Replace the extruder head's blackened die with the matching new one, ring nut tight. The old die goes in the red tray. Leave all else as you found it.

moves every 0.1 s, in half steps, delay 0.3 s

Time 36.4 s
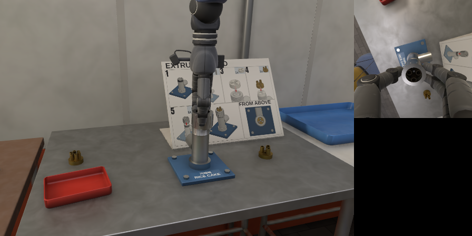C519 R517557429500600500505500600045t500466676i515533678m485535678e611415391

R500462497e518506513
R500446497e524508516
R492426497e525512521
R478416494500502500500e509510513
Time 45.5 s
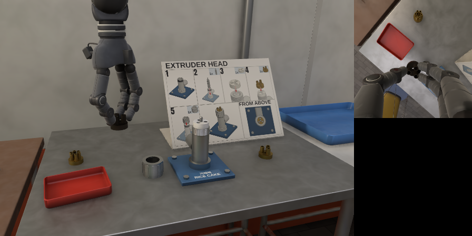C519 R462554412501600499550500587024t500475676i515520678m485522678e570440392

R454552483
R471544489503500503500
R483536494
R493524496
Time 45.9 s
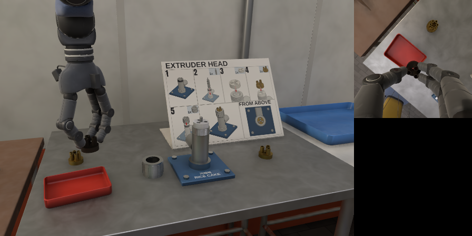C519 R446566406501600499550500587024t500475676i515520678m485522678e554451386

R497514497
R500504497
hold
hold
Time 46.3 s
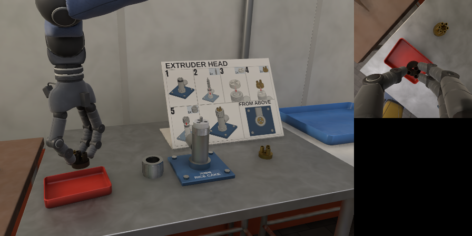C519 R441575405500600500550500587024t500475676i515520678m485522678e549457385

hold
hold
hold
hold
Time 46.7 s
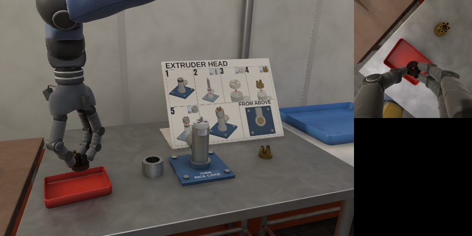C519 R441576405500600500550500587024t500475676i515520678m485522678e549458386

R501496499
R503496500
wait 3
R499500493
R496504490
R495512486
R493518484
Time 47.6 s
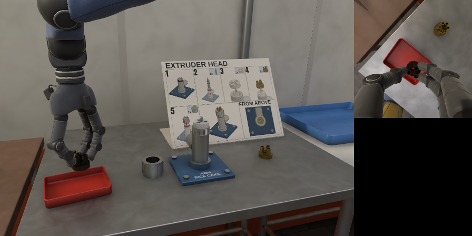C519 R442576405500600500550500587024t500475676i515520678m485522678e549458386

R495526486e483534505
R497534491e487546515
R502536496e491542517
R501530499e490532510
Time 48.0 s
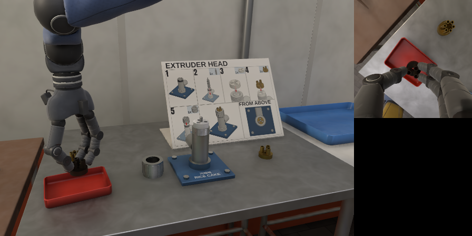C519 R440579403500600500550500587024t500475676i515520678m485522678e548460386

R500522497
R500514497
R501508499
R501504499
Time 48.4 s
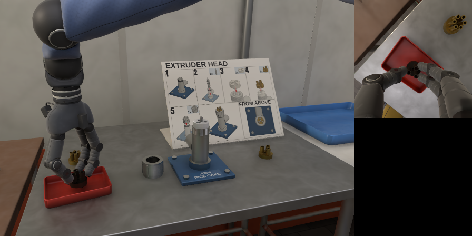C519 R440586402500600500550500587024t500475676i515520678m485522678e547466389

hold
hold
Rt500506498i500496499m500496499
R500496497t500499500i500499500m500499500
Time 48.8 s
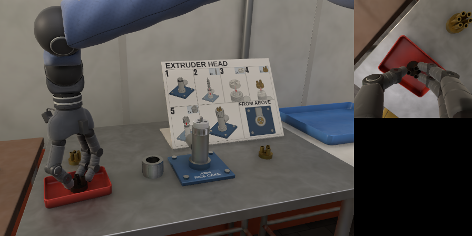C519 R440589402500600500550500587024t500475676i515520678m485522678e547468389

Rt500498500i500501500m500502500
R500494497t500497500i500503500m500503500
R501486499t500497500i500504500m500504500
R501472499t500493500i500511500m500508500
R504454499t500485500i500518500m500515500
R510440505500502500500t500487500i500516500m500515500
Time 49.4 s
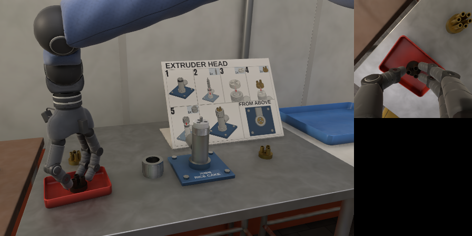C519 R440589402500600500550500587029t500472677i515522678m485524678e547468389

R529434522499510499500
R553438538499520499500
R569448553500524500500
R579464560500526500500
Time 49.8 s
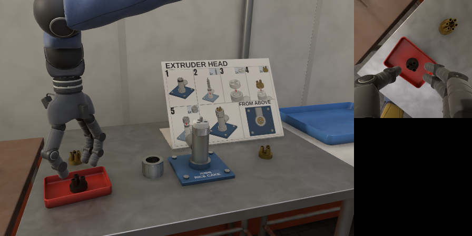C519 R441579403500600500551500586058t500458677i515539679m485538678e549462388

R581474563499526499500
R583480562499526499500
R584486561499526499500
R586488562500526497500
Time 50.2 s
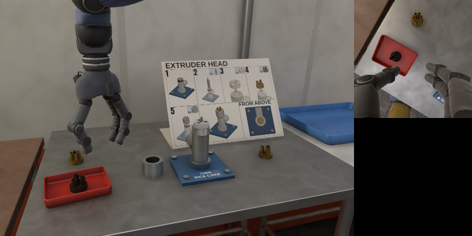C519 R456569415499600500566500575062t500457677i515541679m485541678e562455397

R586488559501526499500
R587488555501526499500
R590490550499526499500
R593490547499526499500
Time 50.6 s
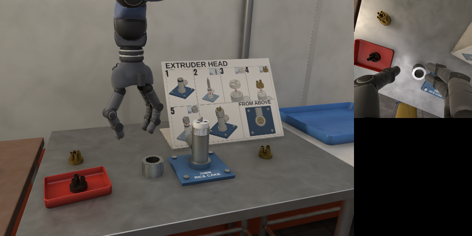C519 R474567429500600500579500561062t500457677i515541679m485541678e579453407

R596492541500526500500
R601494534501526499500
R603496524500526497500e586498524
R604498517499526499500
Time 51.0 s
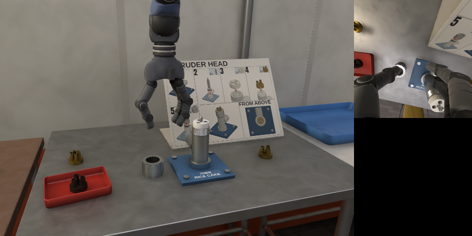C519 R494565440500600500590501544062t500457677i515541679m485541678e597452416

R603500513499526499500
R603504510499526499500
R603508507500526497500
R605512506500526497500e593512511
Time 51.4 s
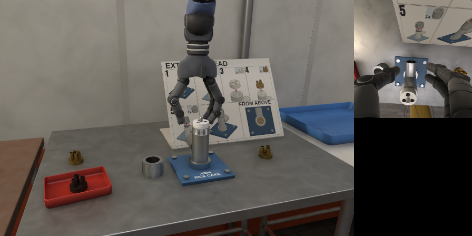C519 R517565446499600500597501526062t500457677i515541679m485541678e619451422

R605514503499526499500e594514510
R603516502499524499500e595518507
R598520502499524499500
R592524501501524499500
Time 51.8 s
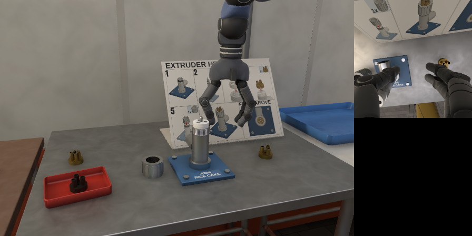C519 R539568448500600500600500507062t500457677i515541679m485541678e641453426

R576526500501520499500
R565526499499518499500
R545528499499514499500
R531526498499510499500
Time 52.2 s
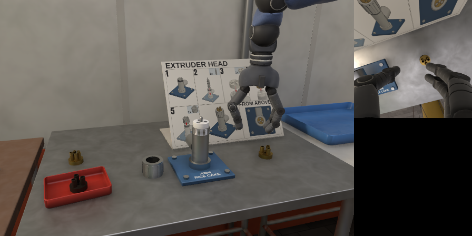C519 R560573449500600500599500489062t500457677i515541679m485541678e662458427

R516520496501506499500
R506512497501504499500
hold
hold
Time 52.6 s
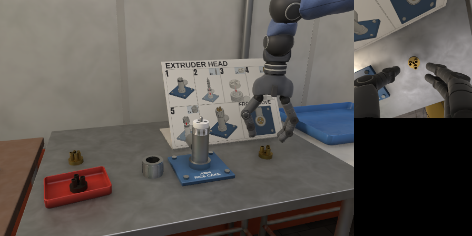C519 R569579449500600499598500479062t500457677i515541679m485541678e671463428

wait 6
R497498497
hold
hold
R500496497
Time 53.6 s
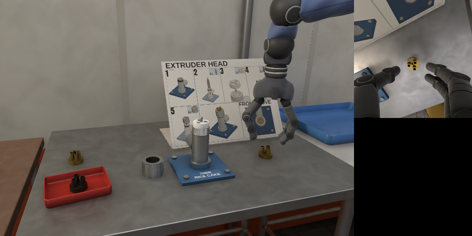C519 R570580449500600500598500478062t500457677i515541679m485541678e672464428

Rt500504500i500495500m500496500
R499504499t500505500i500494500m500495500e499502501
R497512500t500505500m500495500
R496522501500502500500t500505500i500494500m500495500
R494530503t500505500i500494500m500495500
R496532501t500505500i500494500m500495500
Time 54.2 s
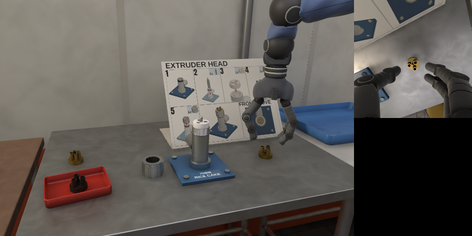C519 R569581449500600500598500478057t500459677i515538679m485539678e671464428

R499524499501500501500t500505500i500494500m500495500
R500514497t500505500i500494500m500495500
R500508497t500505500i500494500m500495500
Rt500505500i500494500m500495500
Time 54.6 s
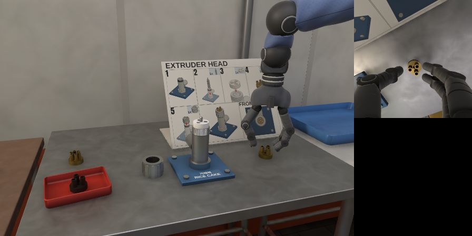C519 R569587450501600499597499477045t500465677i515531679m485533678e669467430

Rt500505500i500494500m500495500
Rt500505500i500497499m500495500
Rt500505500i500499499m500495500
Rt500501500m500495500
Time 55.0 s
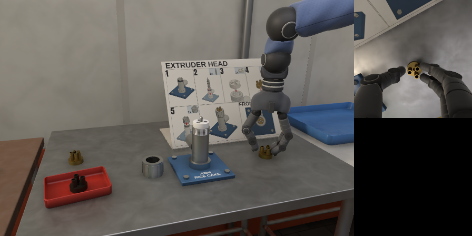C519 R569590450500600500597500478033t500471677i515525679m485528678e670469430

Rt500503499i500497499m500498499
Rt500507497i500493498m500495498
Rt500512496i500490497m500492497
Rt500512496i500490497m500491497
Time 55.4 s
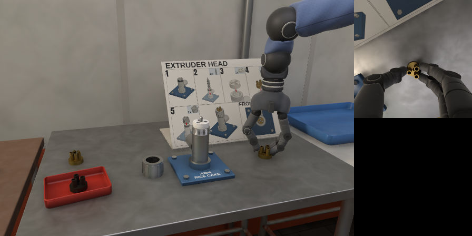C519 R569590450500600500597500478026t500475677i515523678m485524679e670469430

hold
R499494496m500491497
R499490496
R500480497
